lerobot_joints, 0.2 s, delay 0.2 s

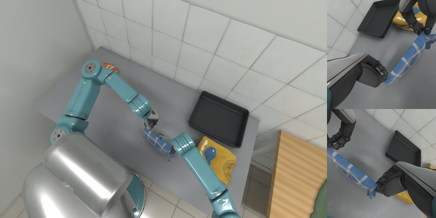R joints 119 28 -86 112 93 -90 75, 450 -60 952, -39 -4 -92, 91 16 -39, 0, tips 14 38 125, 22 50 126, 5 50 125. L joints 122 40 -87 123 95 -91 85, 422 115 952, -40 -3 -92, -92 1 40, 0, tips 16 -44 122, 25 -54 125, 4 -53 124. Torso joints 171. Base. Camera 259 -126 1692, 35 32 -88, 77 -64 7
{"right_j1.pos": 119.4, "right_j2.pos": 28.0, "right_j3.pos": -85.9, "right_j4.pos": 112.1, "right_j5.pos": 92.8, "right_j6.pos": -90.2, "right_j7.pos": 75.3, "right_grip.pos": 0, "right_thumb_x.pos": 13.9, "right_thumb_y.pos": 37.8, "right_thumb_z.pos": 124.5, "right_index_x.pos": 21.6, "right_index_y.pos": 50.3, "right_index_z.pos": 125.6, "right_middle_x.pos": 4.8, "right_middle_y.pos": 49.9, "right_middle_z.pos": 124.6, "left_j1.pos": 122.5, "left_j2.pos": 39.6, "left_j3.pos": -87.5, "left_j4.pos": 123.4, "left_j5.pos": 95.4, "left_j6.pos": -90.8, "left_j7.pos": 84.7, "left_grip.pos": 0, "left_thumb_x.pos": 16.3, "left_thumb_y.pos": -44.1, "left_thumb_z.pos": 122.2, "left_index_x.pos": 25.3, "left_index_y.pos": -54.4, "left_index_z.pos": 124.8, "left_middle_x.pos": 3.8, "left_middle_y.pos": -53.4, "left_middle_z.pos": 124.2, "t1.pos": 171.1, "forward.pos": 0.0, "left.pos": 0.0, "turn_left.pos": 0.0}

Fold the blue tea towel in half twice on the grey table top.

{"right_j1.pos": 120.0, "right_j2.pos": 34.8, "right_j3.pos": -85.0, "right_j4.pos": 120.8, "right_j5.pos": 93.2, "right_j6.pos": -91.3, "right_j7.pos": 81.9, "right_grip.pos": 0, "right_thumb_x.pos": 18.3, "right_thumb_y.pos": 67.5, "right_thumb_z.pos": 111.1, "right_index_x.pos": 18.4, "right_index_y.pos": 30.2, "right_index_z.pos": 115.5, "right_middle_x.pos": 5.0, "right_middle_y.pos": 41.3, "right_middle_z.pos": 119.8, "left_j1.pos": 121.8, "left_j2.pos": 34.7, "left_j3.pos": -86.9, "left_j4.pos": 120.9, "left_j5.pos": 94.2, "left_j6.pos": -89.8, "left_j7.pos": 82.2, "left_grip.pos": 0, "left_thumb_x.pos": 18.3, "left_thumb_y.pos": -64.6, "left_thumb_z.pos": 112.1, "left_index_x.pos": 19.7, "left_index_y.pos": -38.9, "left_index_z.pos": 117.8, "left_middle_x.pos": 4.5, "left_middle_y.pos": -45.7, "left_middle_z.pos": 120.3, "t1.pos": 171.1, "forward.pos": 0.0, "left.pos": 0.0, "turn_left.pos": 0.0}
